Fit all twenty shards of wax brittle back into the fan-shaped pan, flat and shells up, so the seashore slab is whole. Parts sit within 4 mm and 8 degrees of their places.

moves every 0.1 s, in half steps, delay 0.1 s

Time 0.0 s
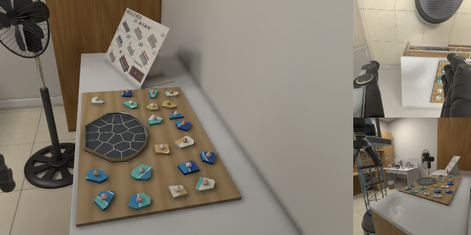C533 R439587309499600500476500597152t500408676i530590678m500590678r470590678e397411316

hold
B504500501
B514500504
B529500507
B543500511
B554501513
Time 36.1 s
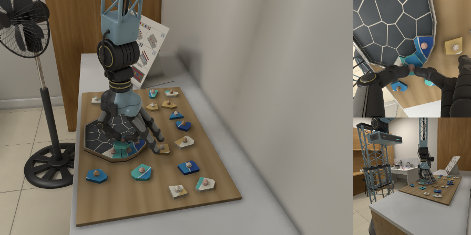C533 R469638431500600499597500476008t500482658i530611668m500514660r470611668e473455415

R488502531500548500500
R492506522502532500500
R496514511502518500500
R497522505502508500500
R498524502
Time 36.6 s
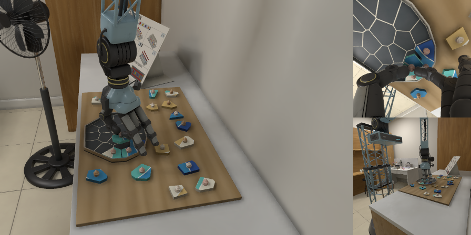C533 R466640437500600500584500446008t500482658i530611668m500514660r470611668e474458414

R500522502500502500500
hold
R500504500
hold
hold
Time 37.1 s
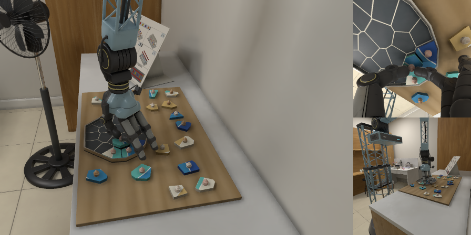C533 R466644438500600499583500445008t500482658i530611668m500514660r470611668e476462413

R500500500
R500502502
R501504504502498500500
R501508504
R502510500
R502510498
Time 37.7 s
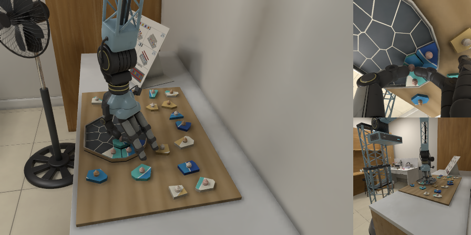C533 R466645438500600500584500445008t500482658i530611668m500514660r470611668e476463412

R502510498
R502510498
R502508498
R502504498
hold
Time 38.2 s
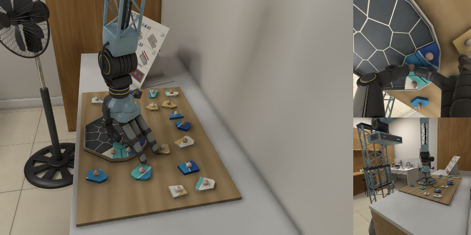C533 R467647438500600500584500445008t500482658i530611668m500514660r470611668e477466412

hold
Rt500501499m500498499
Rt500500501m500499500
Rt500499500m500501500
hold
Rt500498500m500502500
hold
Rt500497500i500504497m500504500r500504497
R500498500i500509493r500509493
R500492500i500511492r500511492
R500482500i500509493r500509493
R504474499i500506495r500506495e491472506
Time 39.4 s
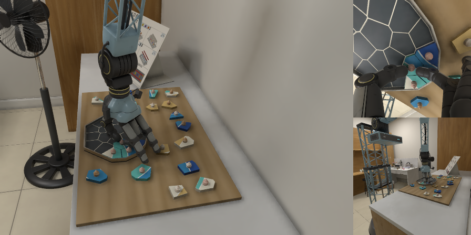C533 R467647438500600500584500445016t500479658i530618663m500518660r470618662e477466412

R509468502500496500500i500503497e485464517
R517472503498488500500r500502498e478464535
R527482505498482500500e475470548
R533492503498478502500i500501499e474482554
R538492507500478502500e488490523
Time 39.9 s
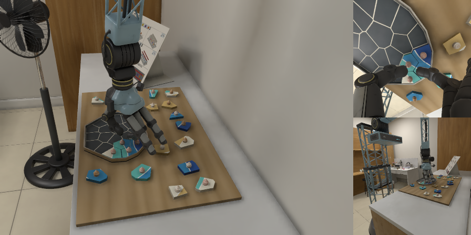C533 R470640438500600500587500451017t500478658i530624657m500519660r470624657e473458417

R540492508500476500500e514502467
R546498507500472500500e534516418
R554500505500468502500e538526405
R557500509500466502500e533528410
R557498511500464500500e526530425
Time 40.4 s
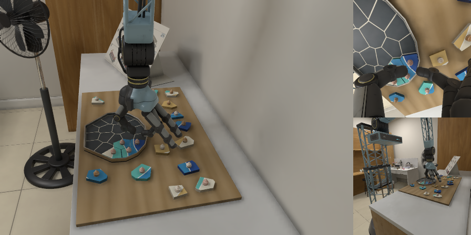C533 R482639440500600500596500473017t500478658i530624657m500519660r470625657e477460408

R563500510500462500500e522532428
R574500512502456502500e523546422
R582502514502452502500e524562405
R587502515502448500500e521576402
R589504515502448500500e515578422
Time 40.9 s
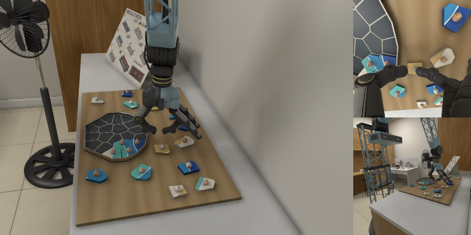C533 R500639443500600500600500509017t500478658i530624657m500519660r470625657e483470387

R584506514502450500500e508564458
R564508512502462500500e504548481
R540506508502476498500
R519502502500490498500
R504502501
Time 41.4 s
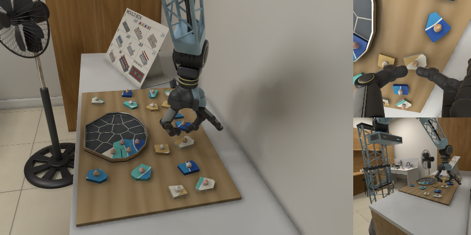C533 R518640446500600500590500544017t500478658i530624657m500519660r470625657e485485375

hold
hold
R504508499502500500500
R508518500
R508528500
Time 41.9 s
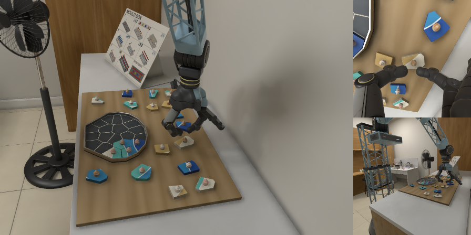C533 R519641447500600500589500545017t500478658i530624657m500519660r470625657e485486376

R509530502t500502500m500498500
R504526499t500505500m500495500
R502518500t500505500m500495500
R500508500t500505500m500495500
R498504500t500504500m500495500
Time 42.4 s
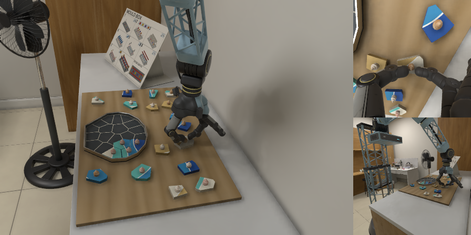C533 R520648447500600500589500545010t500482658i530624657m500515660r470625657e485493376

Rt500499499m500499499
Rt500500498i500497503m500497498r500497503
Ri500494505r500493506
Rt500502499i500493506m500496499r500493506
R500498500i500492506
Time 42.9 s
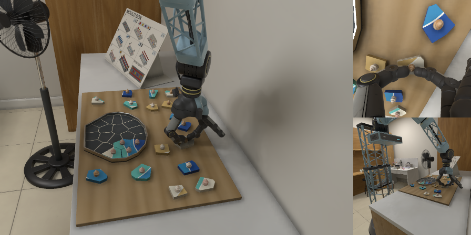C533 R520648447500600501589500545008t500482658i530622659m500513660r470622659e485493377

R500494500i500493505r500496503
R500488500i500494504r500496503
R500478500
R498468498i500497502m500497498r500496503
R485464497500498500500
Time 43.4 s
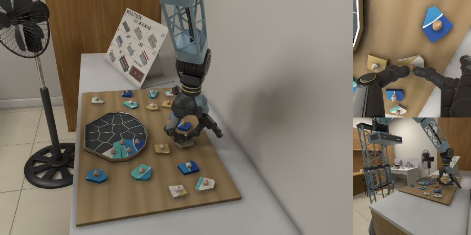C533 R520646447500600501589500545008t500482658i530612666m500513661r470615665e485491376

R464466493500494500500
R438474488500488500500
R415480484500484500500e496444499
R392490479500482500500e495446507
R377496476500480500500e495450513
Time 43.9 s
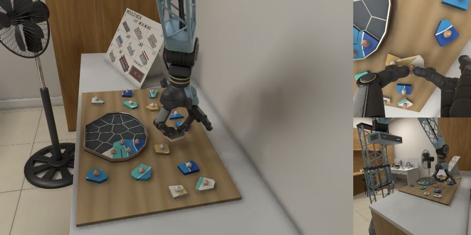C533 R509639444501600501586499552008t500482658i530611667m500513660r470612667e485480374

R371500475500478502500e494458520
R371498475498476502500e494466522
R371498475498476502500e496478519
R371500477498478500500e500492508
R385500478500482500500e500508502
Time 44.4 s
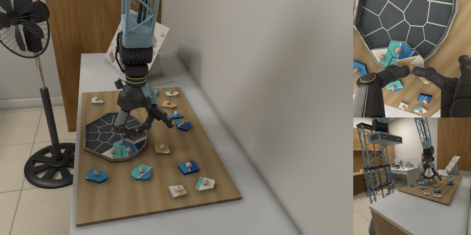C533 R476638438501600501574499567008t500482658i530611667m500513660r470612667e483469379

R405500483500484502500e502512498
R430502488500488502500e503514493
R451506491498492502500e503518495
R472514493498494502500e502522502
R487522496e503522505
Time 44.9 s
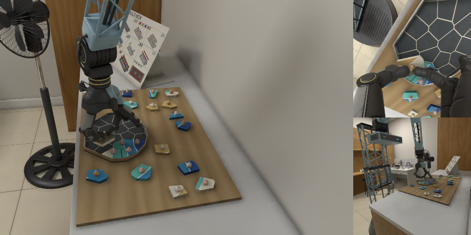C533 R454639434500600501565499576008t500482658i530611667m500513660r470612667e484473378

R496526499
R498524500
R502514500
hold
hold
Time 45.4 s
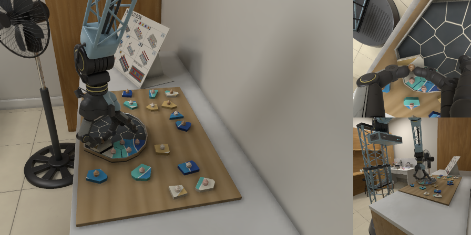C533 R452644433499600500564500577008t500482658i530611667m500513660r470612667e485478379

hold
R500500502502500498500
R505500503
hold
R504500501
R500504500
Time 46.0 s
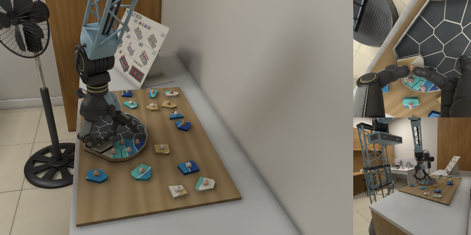C533 R453644434501600501564499577008t500482658i530611667m500513660r470612667e485478378

R500506500
R500510500
R502510498
R502510498
R502510498
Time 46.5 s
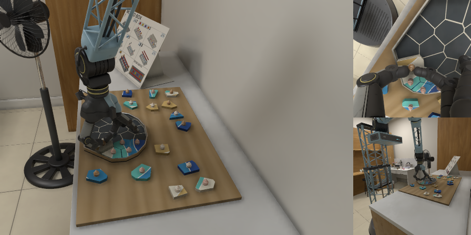C533 R453646434500600501563499577008t500482658i530611667m500513660r470612667e485480379

R502508498
hold
hold
Rt500502499
Rt500501500m500499500
Rt500499500m500501500
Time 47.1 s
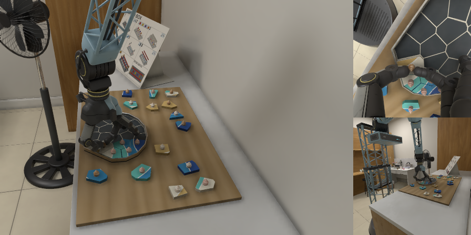C533 R453647433501600501564499577009t500482658i530611667m500514660r470612667e485481379

hold
Rt500498500m500502500
Rt500498500
Rt500499500i500505497m500503500r500505497
Ri500509493r500508494
Rt500501500i500510492r500510492
Ri500508493r500507494e499490515
Ri500506495r500505496e496478540
Rr500503497e492466563
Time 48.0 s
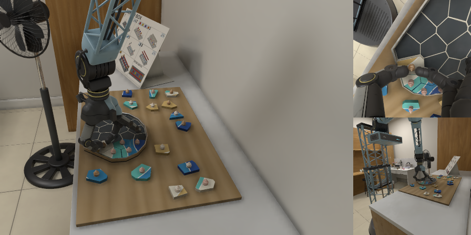C533 R453647433501600501564499577013t500481658i530621659m500517661r470622659e485480380

Re491466565
Ri500501499r500501499e488472564
Rr500504496e488476560
R500500500e486474562
R502500500r500504496e485478558
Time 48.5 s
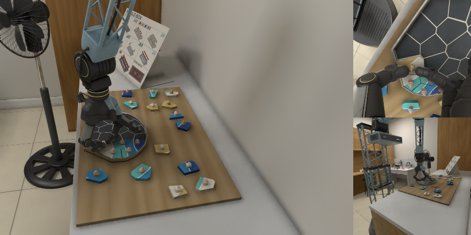C533 R453647433500600501564499577013t500481658i530624657m500517661r470622660e483473394

R502500500502500498500r500504496e484482554
R500500500e486482550
R500500500500500500500e485484548
Re485486546
Re484488544
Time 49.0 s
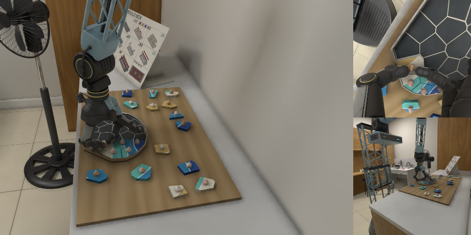C533 R453647433501600502564498577013t500481658i530624657m500517661r470622660e479469407

Re484490542
Re485492538
R500498502e485492536
Re485492536
Rt500498500m500502500e486494531
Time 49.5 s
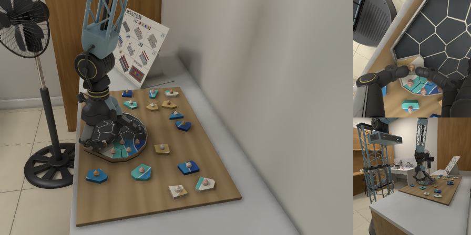C533 R453647433501600501564499577013t500481658i530624657m500517661r470622660e475466417

Re490496522
R500494500e493492514
R500482500e493484506
R500474502502498500500e491472506
R504468507502496500500e486464511
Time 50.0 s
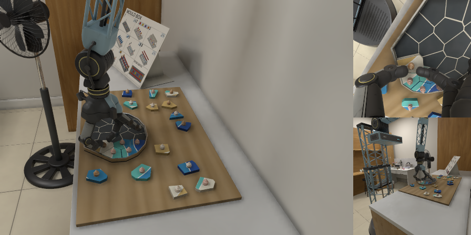C533 R453645433501600501564499577016t500479658i530624657m500519661r470622660e473463422

R515468522500488500500e474462534
R529476541498478500500e462466557
R544484567498466500500e449474582
R559494590500454500500e439486600
R570498606500444500500
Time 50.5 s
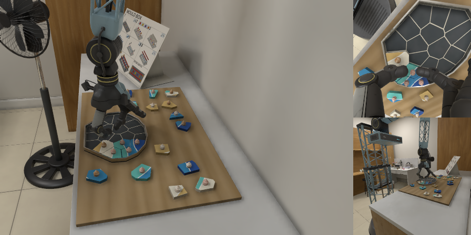C533 R460639444500600502548499588016t500479658i530624657m500519661r470622660e466455431

R574500612498442500500
R574500612500442498500e447518580
R573500610500442498500e458526564
R571502610500442498500e469534549
R571502610500442500500e481542537
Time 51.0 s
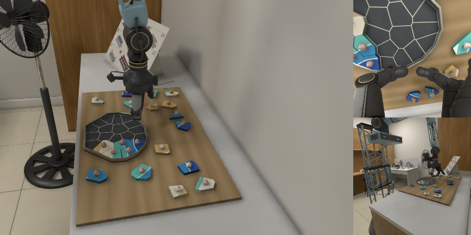C533 R478639472499600501498499600016t500479658i530624657m500519661r470622660e452458454

R571500610502442500500
R573500610502444498500
R568502605502446498500
R559504592502452498500
R547506570502462500500
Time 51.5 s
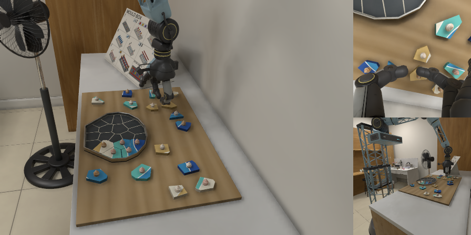C533 R496639499499600500450499587016t500479658i530624657m500519661r470622660e449471461

R532508547502474500500
R520506527502486500500
hold
R503500504
hold
